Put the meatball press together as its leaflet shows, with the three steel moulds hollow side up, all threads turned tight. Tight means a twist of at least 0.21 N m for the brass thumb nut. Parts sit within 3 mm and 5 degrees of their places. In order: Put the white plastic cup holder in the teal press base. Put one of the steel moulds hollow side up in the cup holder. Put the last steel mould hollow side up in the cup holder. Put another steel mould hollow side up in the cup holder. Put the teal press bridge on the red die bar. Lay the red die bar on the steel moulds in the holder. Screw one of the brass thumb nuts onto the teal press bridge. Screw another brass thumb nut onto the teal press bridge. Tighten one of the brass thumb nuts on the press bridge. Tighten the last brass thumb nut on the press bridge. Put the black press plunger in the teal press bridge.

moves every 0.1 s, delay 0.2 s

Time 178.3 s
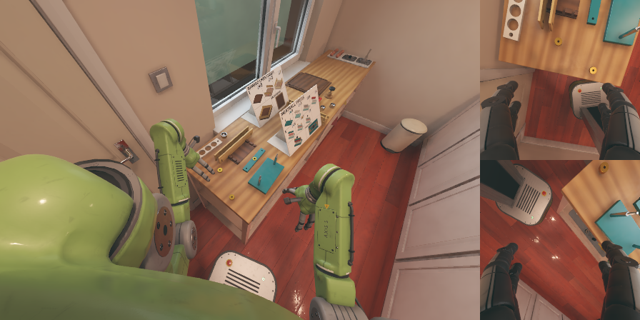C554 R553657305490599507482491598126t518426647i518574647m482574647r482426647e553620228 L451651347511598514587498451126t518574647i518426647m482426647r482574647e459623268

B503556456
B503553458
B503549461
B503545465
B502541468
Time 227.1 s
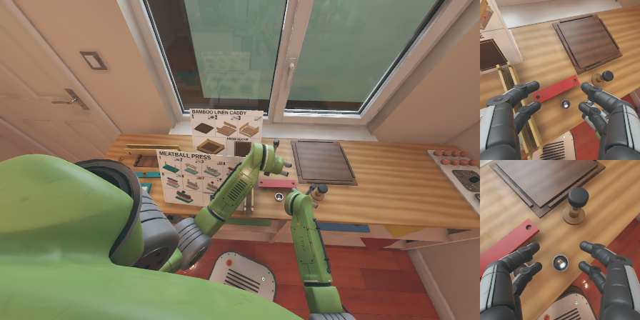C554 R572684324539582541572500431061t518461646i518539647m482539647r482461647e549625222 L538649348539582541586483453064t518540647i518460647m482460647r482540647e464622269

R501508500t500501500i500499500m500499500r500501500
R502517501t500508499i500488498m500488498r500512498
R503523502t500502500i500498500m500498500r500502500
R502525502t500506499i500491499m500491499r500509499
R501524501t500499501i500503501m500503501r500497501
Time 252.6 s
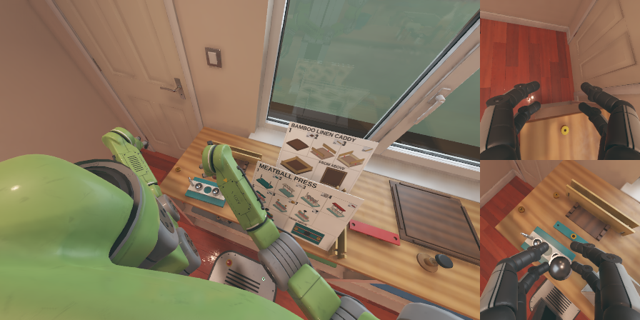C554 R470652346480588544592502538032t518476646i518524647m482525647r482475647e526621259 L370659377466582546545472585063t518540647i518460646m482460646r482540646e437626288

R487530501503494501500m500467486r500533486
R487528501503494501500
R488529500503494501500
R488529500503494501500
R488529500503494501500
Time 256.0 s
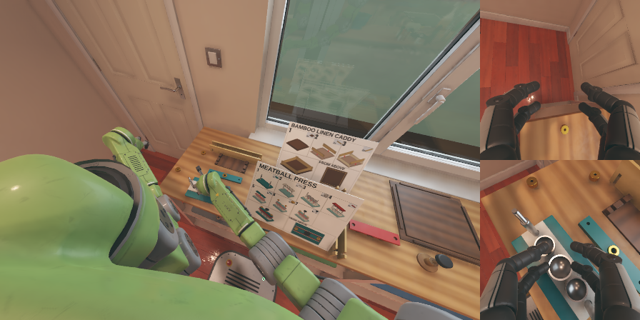C554 R453692348471586543580498560032t518476646i518524647m482525647r482475647e521629261 L371659376466582545545472585063t518540647i518460646m482460646r482540646e438626288

R501509498
R502508498
hold
hold
R503497496
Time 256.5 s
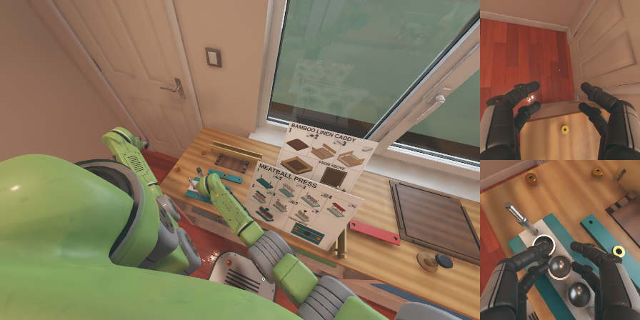C554 R453694348470585543580498560032t518476646i518524647m482524646r482475647e520629262 L371659376466582545545472585063t518540647i518460646m482460646r482540646e438626288

R503491496
R502488497
R501487499m500466486
hold
hold
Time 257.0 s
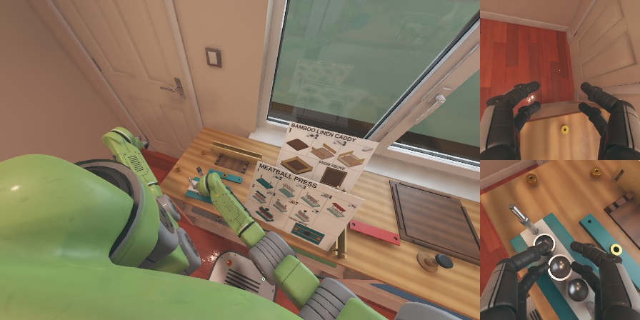C554 R453691348471585543580498559032t518476646i518524647m482525646r482475647e521629261 L371659376466582545545472585063t518540647i518460646m482460646r482540646e438626288

R500499499m500466486
hold
hold
hold
hold
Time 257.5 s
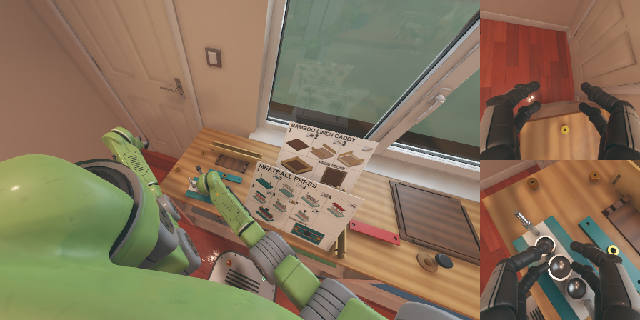C554 R453689348471586543580498560032t518476646i518524647m482525647r482475647e521628261 L371659376466582545545472585063t518540647i518460646m482460646r482540646e438626288

R501500498504501502500r500535484
R501501497508501503500
R501504497
R501505498503500501500
R501506500
R501507499
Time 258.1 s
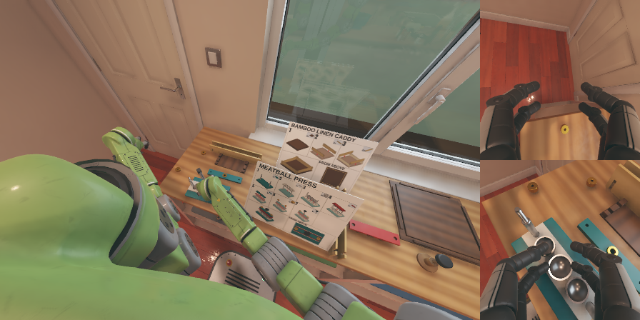C554 R453691348469581549581496559032t518476646i518524647m482525647r482475647e522631258 L371659376466582546545472585063t518540647i518460646m482460646r482540646e438626288

R500507500
R501508498m500466485
R502506497
R502502498
hold
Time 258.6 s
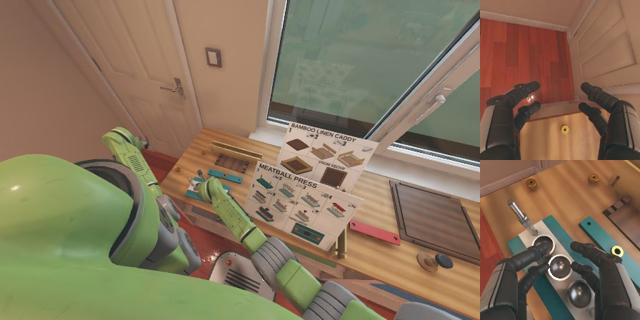C554 R453694348469581549581496559032t518476646i518524647m482525646r482475646e523632258 L371659376466582545545472585063t518540647i518460646m482460646r482540646e438626288

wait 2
Rt500494500i500506500m500471487r500529486 Lt500495500i500505500m500505500r500495500
Rt500489500i500512500m500478490r500523489
Rt500484500i500516500m500485493r500516492 Lt500495500i500505500m500505500r500495500
Rt500487500i500514500m500490495r500511495 Lt500495500i500505500m500505500r500495500
Rm500492496r500508496 Lt500499500i500502500m500501500r500498500
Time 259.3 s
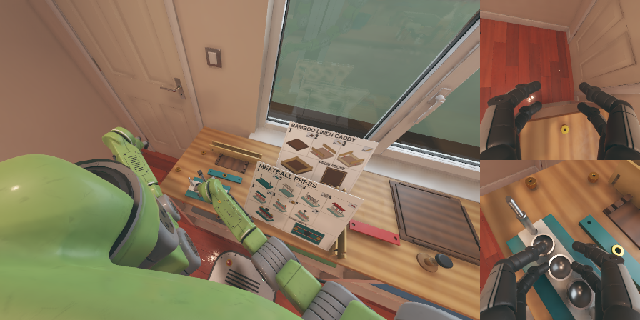C554 R454695348469581549581496559048t518467646i518532647m482525646r482475645e522632258 L371659376466582545545472585055t518536647i518464647m482464646r482536646e438626288

Rm500495498r500505498 Lt500494499i500509499m500509499r500491499
Rm500498499r500502499 Lt500498500i500502500m500502500r500498500
Rm500502500r500499500 Lt500494499i500508499m500508499r500493499
Rm500505500r500496501 Lt500501500i500498500m500499500r500502500
Rm500507501r500493502
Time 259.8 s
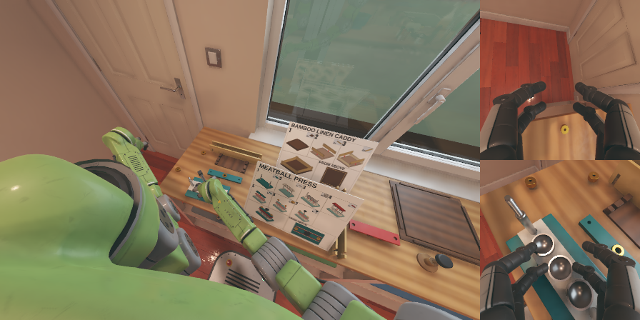C554 R454695348469581549581496559070t518457646i518543647m482527644r482474644e522632258 L371659376466582545545472585043t518530646i518471646m482470646r482529646e438626288

Rm500511502r500489502 Lm500497501r500503501
Rm500511502r500488502
Rm500509501r500488501
Rr500489501
Rr500490500
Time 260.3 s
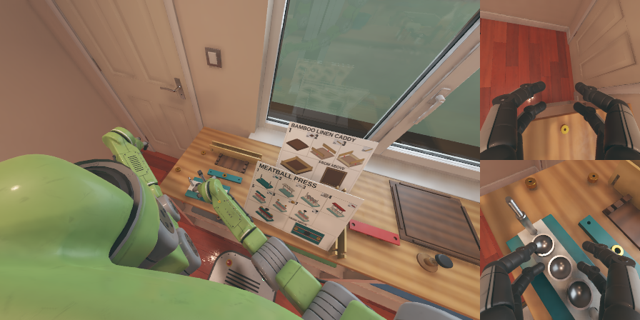C554 R453694348469581549581496559070t518457646i518543647m482539646r482463646e522632258 L371659376466582546545472585045t518531646i518469646m482469647r482531647e438626288

R500499499r500497500
Rr500502500
hold
R501498499
hold
R501492499
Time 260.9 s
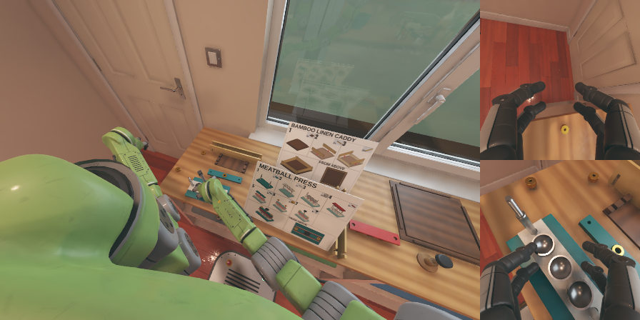C554 R453695348469581549581496559070t518457646i518543647m482543646r482456647e522632258 L371659376466582545545472585045t518531646i518469646m482469647r482531647e438626288

R501482498500501500500
R505469498499503501500 L507499500
R513458496497505501500 L519499503500500499500
R520450495496508502500 L534498507500500498500
R524447495495510503500 L546498510500500496500
